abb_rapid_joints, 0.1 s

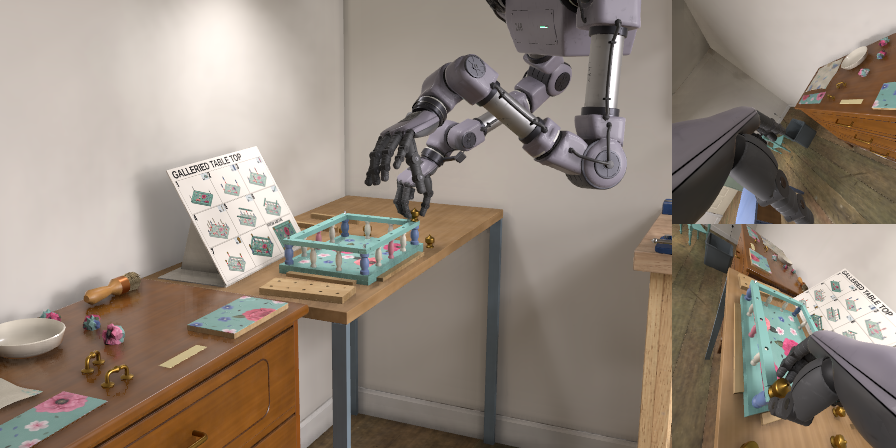R joints -48 31 117 19 -29 4, 221 -366 108, 0 -1 -100, 97 23 0, 28, tips 15 25 124, 22 68 125, 5 68 125, -11 40 66, -27 38 59. L joints 0 8 130 155 87 -164, 465 288 315, 12 34 -93, -88 -40 -26, 96, tips 15 12 123, 26 -105 124, 5 -106 125, -16 -106 122, -40 -102 103. Torso joints 667. Base. Camera 910 1766 604, -21 -95 -23, -98 22 -1
T_ROB_R: MoveAbsJ [-48.2,31.1,117.1,19.3,-29.3,3.5], vmax, fine, tool0;
T_ROB_R: g_MoveTo 28.3;
T_ROB_R: Set_thumb [15.3,24.9,124.2];
T_ROB_R: Set_index [22.4,68.2,125.2];
T_ROB_R: Set_middle [5.0,68.4,125.1];
T_ROB_R: Set_ring [-11.3,40.2,65.9];
T_ROB_R: Set_little [-27.1,37.8,59.4];
T_ROB_L: MoveAbsJ [0.1,8.0,130.0,154.9,86.9,-164.1], vmax, fine, tool0;
T_ROB_L: g_MoveTo 96.0;
T_ROB_L: Set_thumb [15.0,12.0,123.1];
T_ROB_L: Set_index [25.9,-105.4,124.4];
T_ROB_L: Set_middle [5.0,-106.2,125.3];
T_ROB_L: Set_ring [-16.1,-106.3,121.7];
T_ROB_L: Set_little [-39.7,-102.0,103.2];
Set_torso [667.2];
Set_base [0.0,0.0,0.0];

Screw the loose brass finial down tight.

T_ROB_R: MoveAbsJ [-46.7,45.0,116.9,55.1,-31.1,-35.1], vmax, fine, tool0;
T_ROB_R: g_MoveTo 28.5;
T_ROB_R: Set_thumb [15.2,24.5,124.3];
T_ROB_R: Set_index [22.4,68.5,125.2];
T_ROB_R: Set_middle [5.0,68.7,125.0];
T_ROB_R: Set_ring [-11.5,40.0,65.5];
T_ROB_R: Set_little [-27.1,37.8,59.6];
Set_base [0.1,-0.2,0.0];
